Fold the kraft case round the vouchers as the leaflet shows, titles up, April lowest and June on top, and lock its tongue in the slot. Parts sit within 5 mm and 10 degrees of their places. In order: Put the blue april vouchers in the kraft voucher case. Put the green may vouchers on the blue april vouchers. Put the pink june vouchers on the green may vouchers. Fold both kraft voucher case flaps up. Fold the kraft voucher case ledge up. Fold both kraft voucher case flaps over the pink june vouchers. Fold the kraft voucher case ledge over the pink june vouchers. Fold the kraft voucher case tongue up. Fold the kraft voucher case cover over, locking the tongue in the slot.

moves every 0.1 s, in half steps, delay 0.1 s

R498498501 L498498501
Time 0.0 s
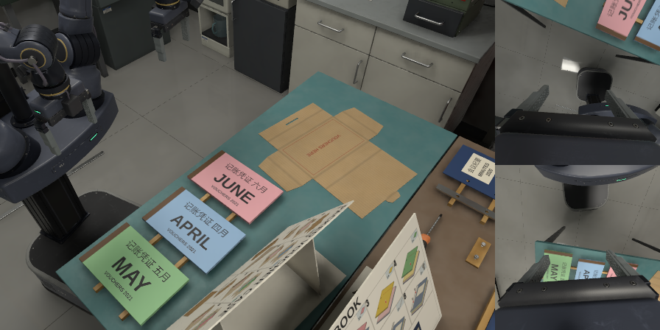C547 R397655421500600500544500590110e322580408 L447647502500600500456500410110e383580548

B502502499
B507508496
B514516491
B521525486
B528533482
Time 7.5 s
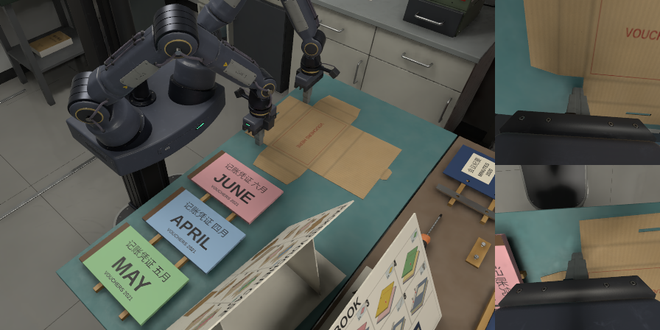C547 R507719482500600499564501577000e458606454 L550719535501600500437501422000e511593547

L496498498
hold
hold
R491488496 L504478507498500501500
R483474487 L508458509
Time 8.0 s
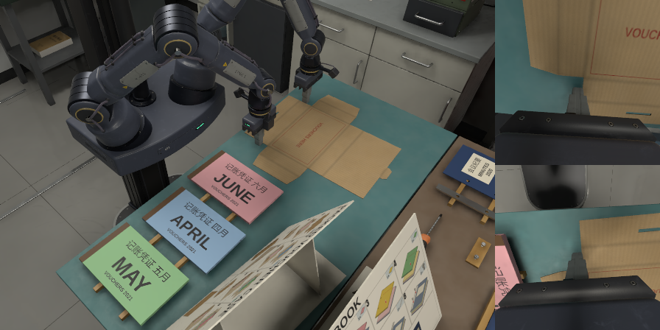C547 R507719482500600500563500578000e458606454 L550719535500600500437500422000e511593547

R480450479 L496442493
R480440475 L477442465
R471452456 L458460434
R460476438500502500500 L447484415
R455492425 L440496408
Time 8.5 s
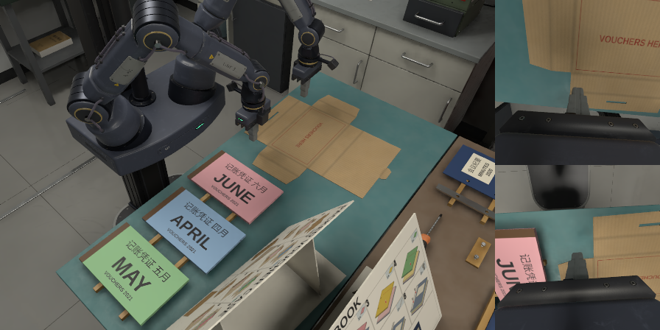C547 R500708472501600500563500577000e447597446 L544708524500600500437500422000e502587547

R451496422 L440496408500502500500
R449496423 L439496406
R450496420 L436496405
R452496424 L437496407
R451496422498502501500e454492455 L436498405
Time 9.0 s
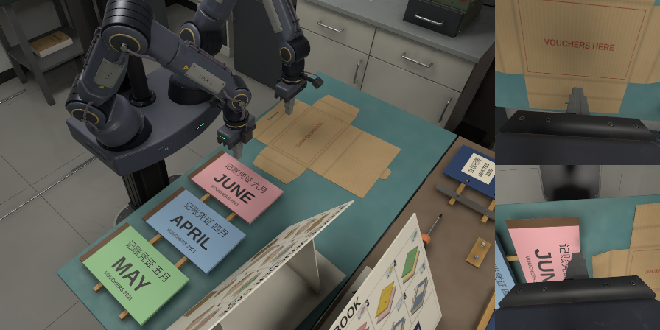C547 R489707454501600500563499577000e438593437 L530707503500600500436500423000e500585539

R452496424e453492456 L439496406
R452498424e454494462 L440496408
R451498422 L439496406500502500500
R449498423 L438498404
R452496424 L440496408
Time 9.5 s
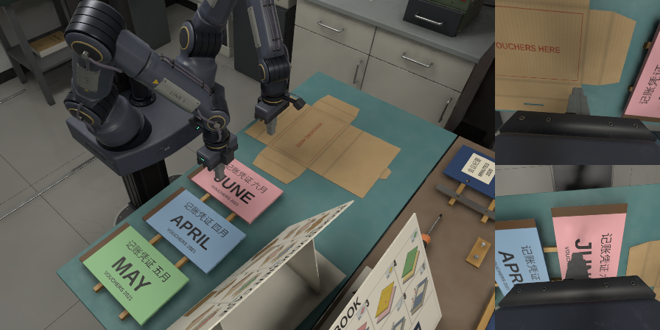C547 R477707433500600500564500577000e426591427 L515706478500600500436501423000e498586524

R451496422500502500500 L439496406
R452496424 L440496408
R452496424 L440498408498502501500
R452496424 L439498406
R451498422 L439496406
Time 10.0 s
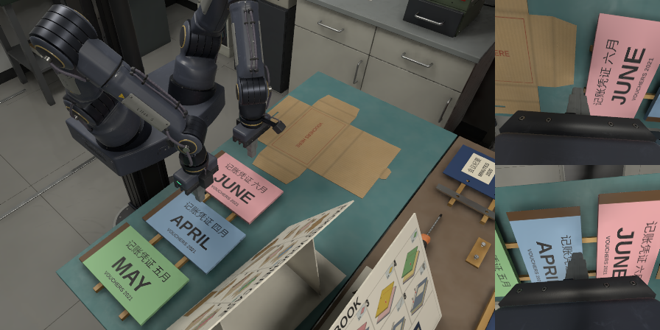C547 R465706413501600500565500576000e413590420 L500706453500600500435500424000e492589507

R453498426 L441496410
R452496424500502500500 L440498408
R452496424 L439498406
R455498425 L441498410
R459500431 L446500418
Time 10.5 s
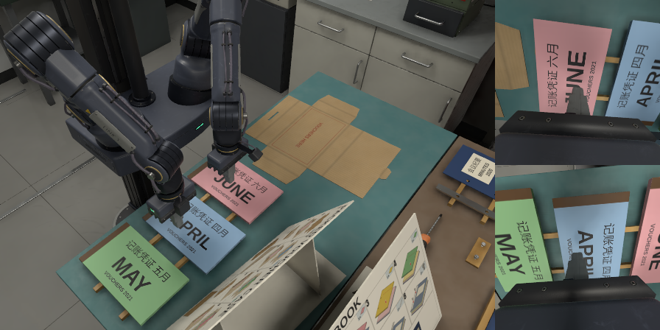C547 R452706391501600501565499576000e402591415 L483705426500600500435500424000e482597487

R462502441 L453502430498502501500
R478504467 L470504458
R492504491 L489504486
L500502500
hold
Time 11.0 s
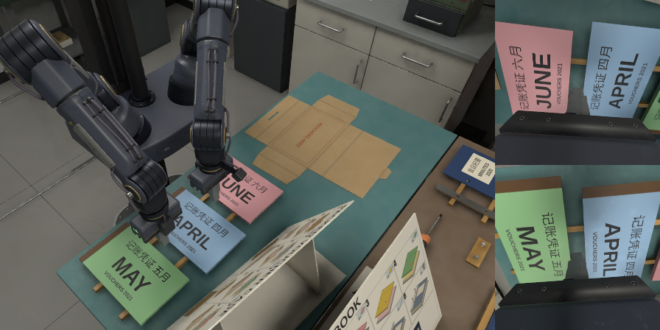C547 R447707382501600500565499576000e400593413 L476707416500600500434500425000e479602480

hold
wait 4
R502498503 L501500506
R503498505
L503498505
hold
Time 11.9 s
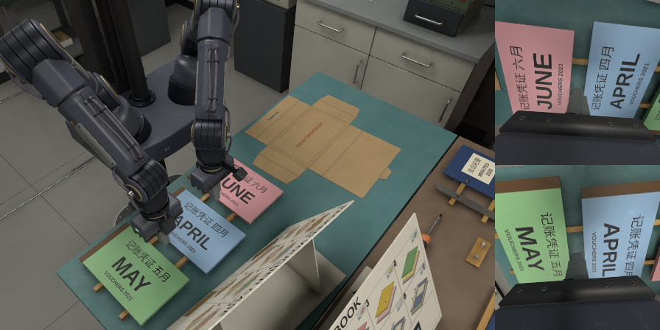C547 R447707383501600500565499576000e400593413 L476707416500600500434499425000e479602480

hold
R501518502498502501500 L500520500
R503538501 L503540498502500499500
R502544499 L504548500
R503536501 L502538499
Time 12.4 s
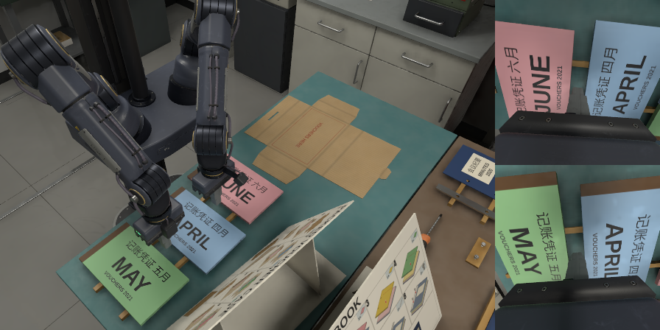C547 R448713382500600500566500575000e403595410 L477713416500600501434500424000e479606477

R508520509 L492522495
R512506516 L487506489
R508498514 L489498493
hold
hold
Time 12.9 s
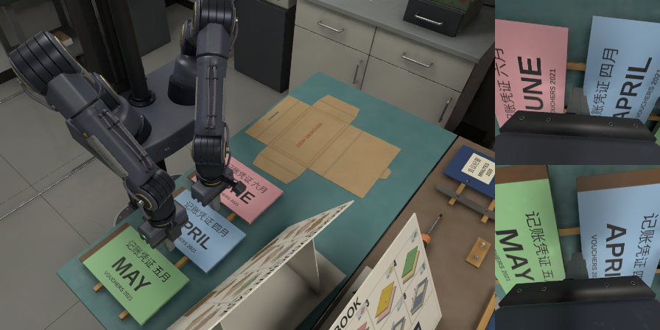C547 R449716384500600499566501575000e406597409 L476716414500600501434501425000e478608475

R508474516500506500500 L505474501498506501500
R515454528500512500500 L518452510498514501500
R529450555502522499500 L542448524497524499500
R540466578502532499500 L561464536498532501500
R554480594502538499500 L576480545498536501500
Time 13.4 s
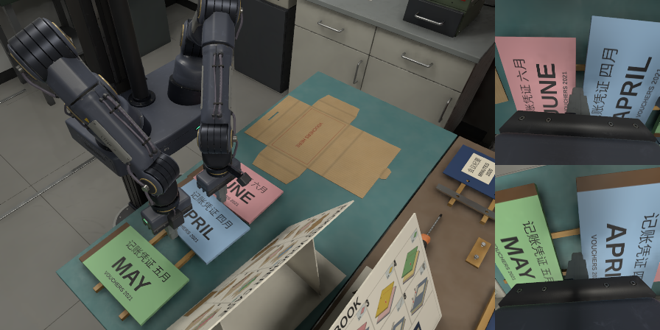C547 R453708393499600499577501564000e406591416 L484708419501600501424502435000e484603481

R560488599502536499500e535488528 L579488550497538502500
R564492602501534497500 L579492553498536501500
R565494601501534497500 L577494554498534501500
R567496600501532497500 L575496555499532503500
R570496600501530497500 L573496556499532503500
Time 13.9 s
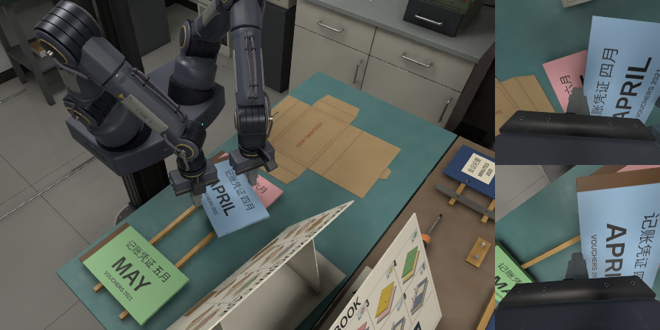C547 R468707417499600499593502538000e418589424 L506707432501600500408501462000e498600494

R568496597501530497500 L570496554500530500500
R570496598501530497500 L571496555500530500500
R569496596501528497500 L566498556499528503500
R572496597501528497500 L566498556499528503500
R574496596502528496500 L565498554500528500500
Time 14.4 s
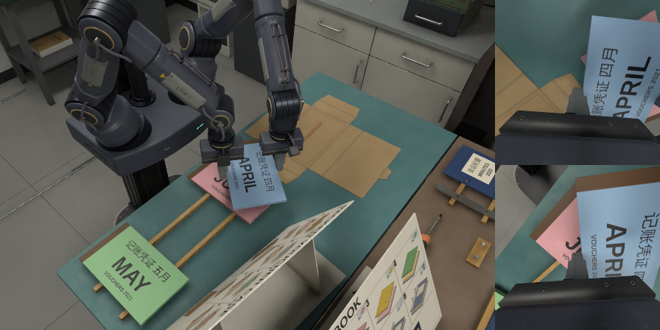C547 R482707438498600499599502515000e430589434 L523707445500600500401500484000e506599503

R573496594502528496500e555516549 L563498553500528500500
R572496592501528497500e553518552 L560498553500528500500
R572496592501528497500e551522558 L560498553501528502500
R574496591500528496500e548524560 L557498552501528502500
R574496588500528496500 L556498550501528502500
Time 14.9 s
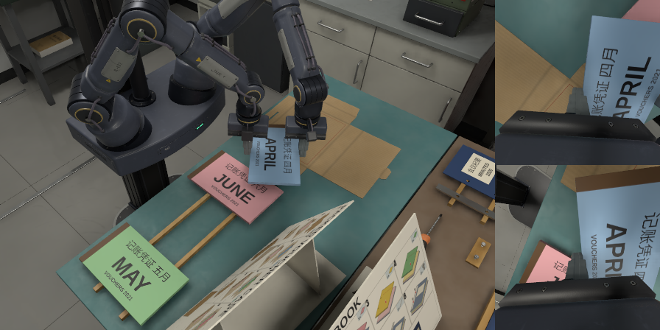C547 R502707465498600500599502488000e447595452 L542707460501600500401501511000e516600517

R574496588500528496500 L553498550501530502500
R574496588500530496500 L553498550501532502500
R574496588500532496500 L550500549501532502500
R575498586501534497500 L548500548501532502500
R575500586501534497500 L544502546501534502500
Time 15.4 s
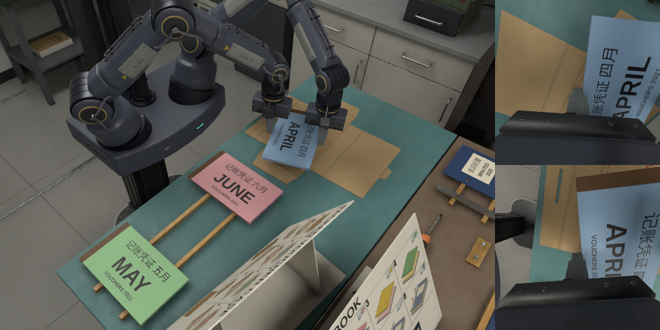C547 R519708488498600500592502461000e458605470 L557707472501600500407501538000e521603526

R574502579500536496500 L539504542501536502500
R566504570500534496500 L530508534501536502500
R555506556501530495500 L521508527501532502500
R534504533501522495500 L508506516501520502500
R517500513 L499502510501510502500
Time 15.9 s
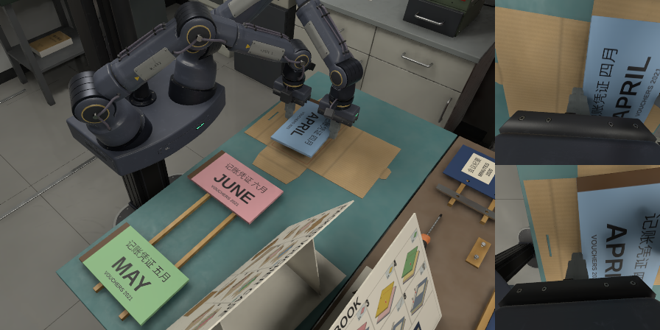C547 R533710504499600500579501438000e465619482 L565709479500600499421501561000e525606531

hold
hold
hold
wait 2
R501520495499502498500 L491524501
R500542493 L487546498501502502500
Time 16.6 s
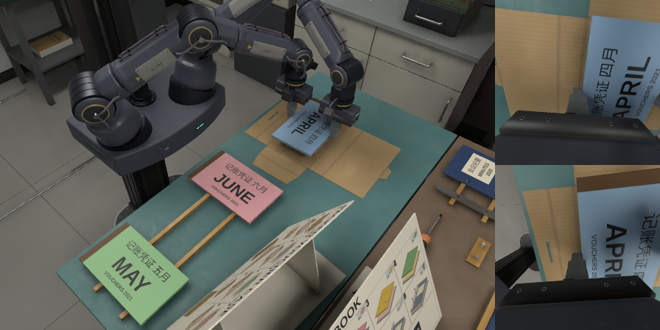C547 R534711505499600501578501437000e466620483 L565711479501600499422501563000e526607531

R499546491499502498500 L488548500
R500528493499502498500 L492532502
R501512495
L493504504
L493500504
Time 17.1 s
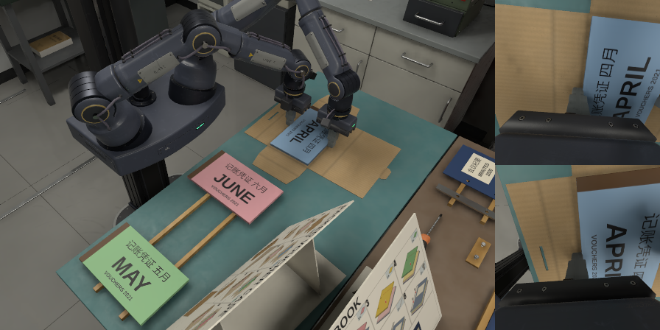C547 R533718504499600501577501436000e467623483 L565718478500600499423501563000e528611529

hold
R501498497 L495498503
R494490501 L501490497
R483478503499498498500 L507478491502498499500
R465456484501490497500 L495456480502490499500e492488498
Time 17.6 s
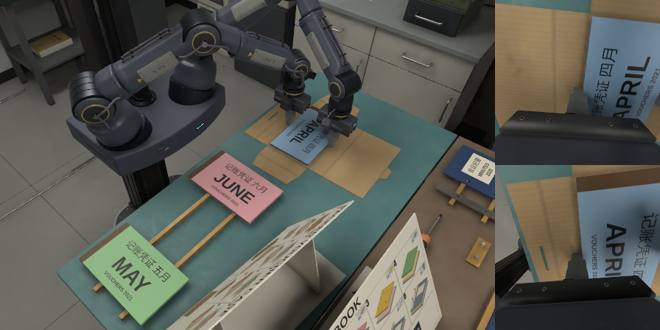C547 R532717505499600500577501437000e466621484 L566717477500600499422501563000e528611528

R448444457500480500500 L475444473500482500500
R435450431500474500500e459422440 L457452463500474500500
R426470423500474500500e460432433 L448470457500472500500
R422486416500474500500 L443486452500472500500
R422492416500474500500 L442492453500474500500
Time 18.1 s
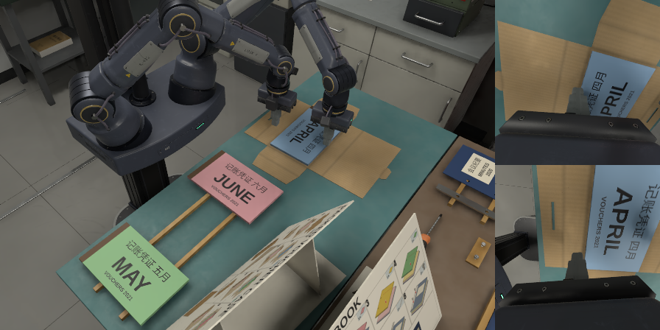C547 R518708490500600500588500452000e458605473 L557708469500600499412501547000e524606526

R422496414499474503500 L439496453500476500500
R423496415499476503500 L437496449500478500500
R425498414500478500500 L436498448500478500500
R421498412500478500500 L433498447500476500500
R424498413500478500500 L433498447500478500500
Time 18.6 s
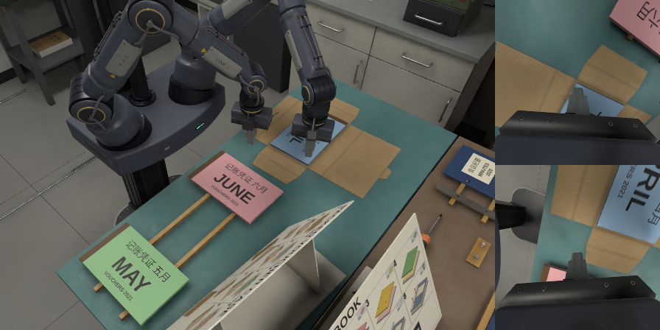C547 R499707468500600501596500473000e446594457 L542707456501600500404501527000e518603516

R425498414498478501500 L433498447500478500500
R425498414498478501500 L430498446500478500500
R425498414500478500500e444486438 L429498445500480500500
R427500413500480500500e442490439 L429498445500480500500
R425500410498480501500 L427498444500478500500
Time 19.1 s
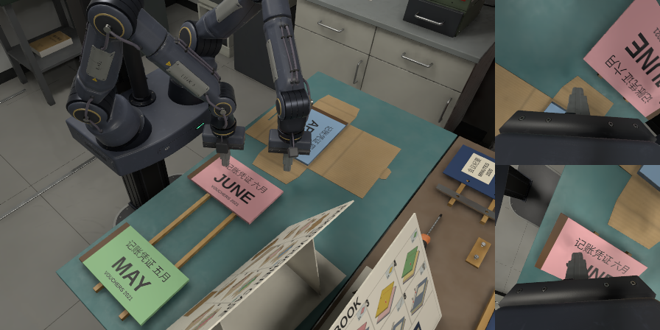C547 R480707445500600500600500492000e432588442 L525707442501600500400501508000e511602505

R426498412498480501500 L428498446500478500500
R426498412500478500500 L426498447498480501500
R429500412501478502500 L428498446498480501500
R429500412499480503500 L425500445500480500500
R429498412498480501500 L424500443500478500500
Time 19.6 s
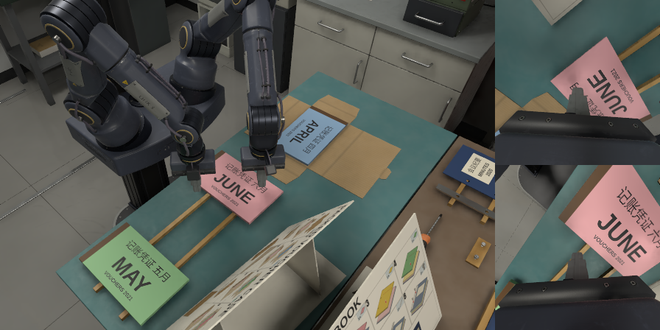C547 R460707420500600501599500513000e413586427 L504707425500600500401501487000e499604490

R429498412500478500500 L423498446500478500500
R430498411500478500500 L423498446498478501500
R430498411498476501500 L422498444498478501500
R432498410498476501500 L420500445500478500500
R435498411498476501500 L421498447500476500500
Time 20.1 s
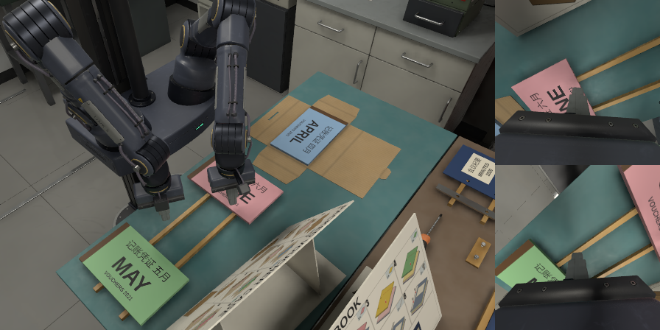C547 R444707398500600500595500531000e402587422 L486707412500600500405500469000e489607480

R435498411498476501500 L420498448498476501500
R435498411500474500500 L419498446498476501500
R436500410500474500500 L417500447500474500500
R436500410498472501500 L417500447500472500500
R441498410498468501500 L415500448497468499500
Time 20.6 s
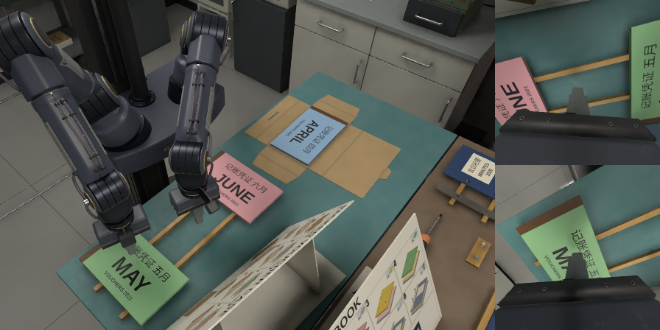C547 R425707372500600501585500553000e393591414 L463707396500600501416501446000e471618467

R442498407498466501500 L411500449497466499500
R452500419500466500500 L419500458500468500500
R463500431499468498500 L429500468500470500500
R480500459497478499500 L458500481498480501500
R492498484 L482500494498490501500
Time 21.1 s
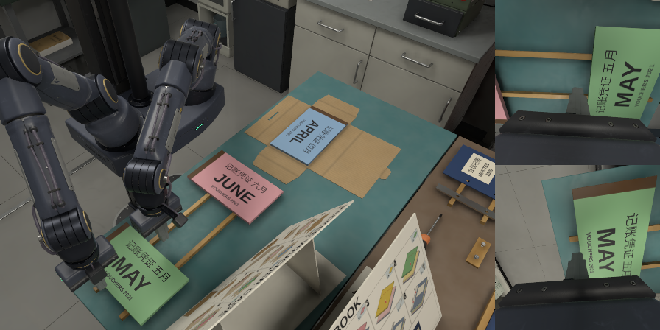C547 R415708352500600500568500573000e389597407 L445708385501600501432501427000e458629461

R499496498498498501500
L499498503
hold
hold
hold
R499518503 L500516504
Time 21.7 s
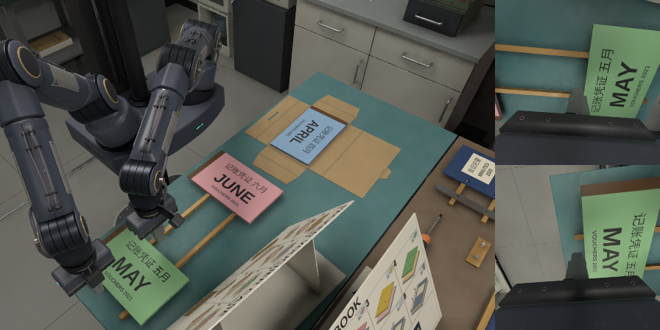C547 R414708351500600500567500575000e389598406 L444708385500600500434500425000e456631460

R498536504 L499534503
R498542504 L499542503500502500500
R499532503 L498534501
R506520510 L493520497
R512506516e498504497 L488506491
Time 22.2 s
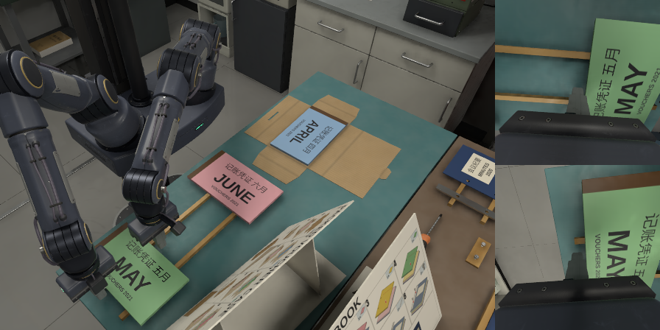C547 R414715351500600500567500575000e390601403 L443715385500600500433500426000e456634459

R511498514 L489498493
R502496508
R506496506502500499500
hold
hold
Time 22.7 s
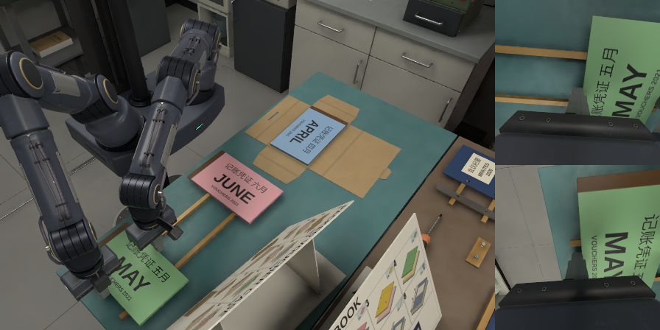C547 R415716353499600499567501574000e390602403 L442716383501600501433501426000e455638458

R512472521502504499500 L510472508498506501500
R522450536502512499500 L525450518498512501500
R541448564501522497500 L554446535497522502500
R555466588501530497500 L573464552497530502500
R567482600502532499500 L586478558498532501500
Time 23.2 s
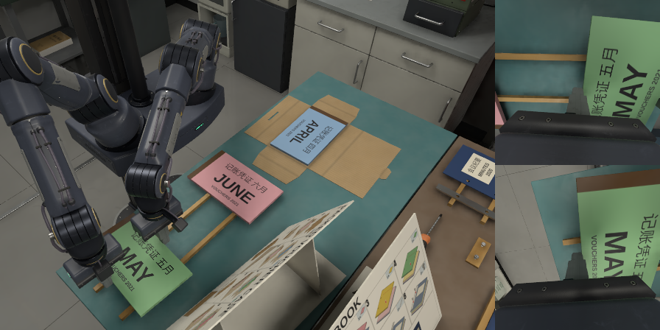C547 R420709361500600500575501566000e391594411 L450709388501600500425501434000e463624463

R570490600502530499500 L585488561499530503500
R573494601502528499500 L584494562499530503500e575450539
R573494601502526499500 L580494564498528501500e571456541
R573496598501526497500 L578494563498526501500
R574496600501526497500 L579496565500524500500
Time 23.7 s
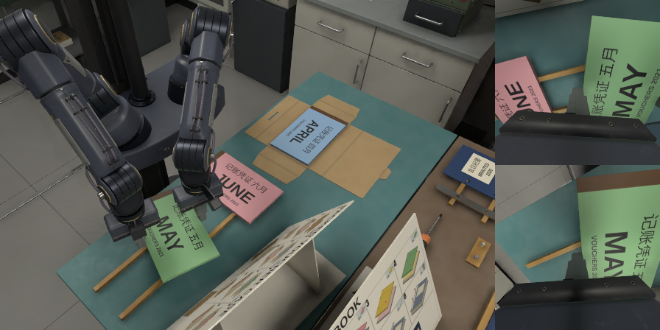C547 R437707386499600500589501545000e398588418 L473707404501600500411501455000e481610474

R574496596501524497500 L575496562501524502500
R578498598501522497500 L576496564501524502500
R577498596501522497500 L575496562499524503500
R578496595501522497500 L576496564498524501500
R578496595501522497500 L573496563498522501500
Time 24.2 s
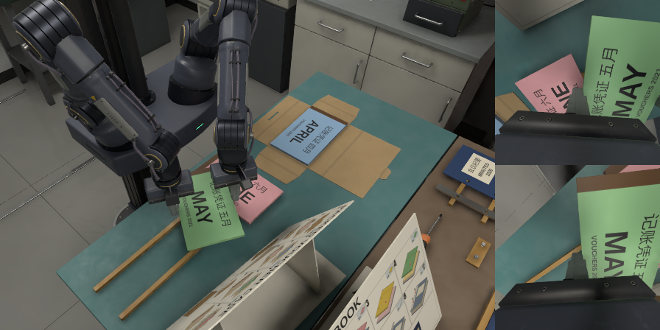C547 R453707407499600500596501527000e408587423 L492707418501600500404501473000e492605483

R577496594501522497500 L570496563501522502500
R579496597501522497500 L571498564501522502500
R578496595501522497500 L571498564501522502500
R580496594501522497500e563510539 L570498563500522500500
R578496591501522497500 L568498562500522500500
